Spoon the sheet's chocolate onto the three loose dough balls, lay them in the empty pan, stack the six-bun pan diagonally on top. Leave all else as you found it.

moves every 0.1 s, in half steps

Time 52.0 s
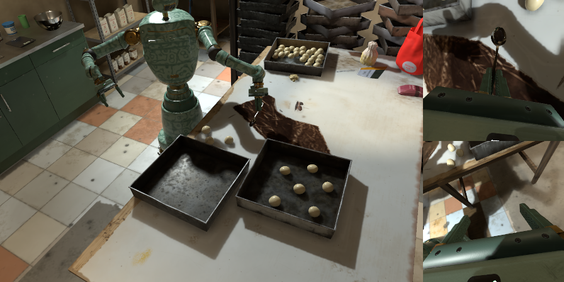C541 R339758647557568454437501422110e281726739 L552778633498584445428537559010e492714698

L432466466480570481500
L428468466477568479500
L428470469473568478500
L428472470470566476500
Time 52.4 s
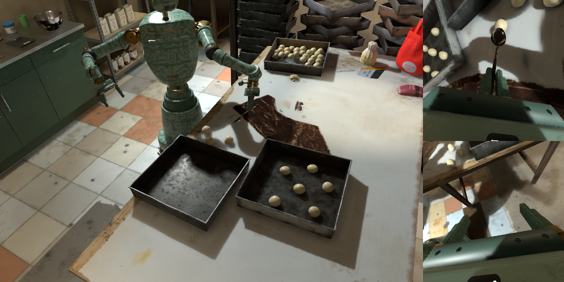C541 R339758647557568454437501422110e281726739 L537771625481576438473557578010e488712697

L426474469468564475500
L425476471464562473500
L424476473461560471500
L426478474456556471500
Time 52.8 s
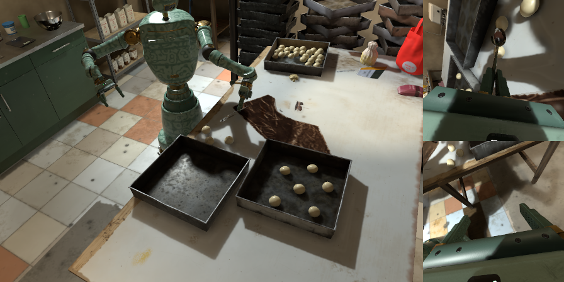C541 R340758647557568454437501422110e281726739 L521766619465565432521576562010e483713696

L425482476454554470500
L424486478453552470500
L426488478449548468500
L427490481445546468500
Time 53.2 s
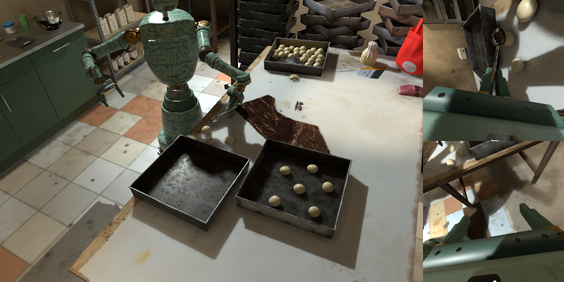C541 R340758647557568454437501422110e281726739 L504763613451550428556581519010e477716696

L429496485445542468500e481518502
L439506492449534472500
L453514499458526477500
L474512503476514486500
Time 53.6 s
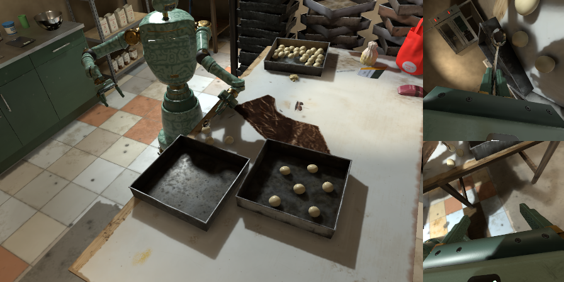C541 R339758647557568454437501422110e281726739 L491764611441535427571565474010e473720697

hold
hold
hold
L521504484496496503500
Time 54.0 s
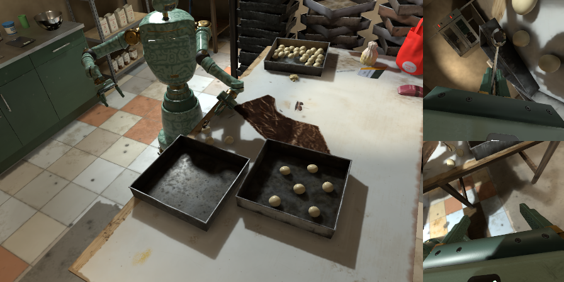C541 R339758647557568454437501422110e281726739 L491765611441533426572563471010e472721697

L542510465491492504500
L547516459488490505500
L540518464488488505500
L522522478493492505500
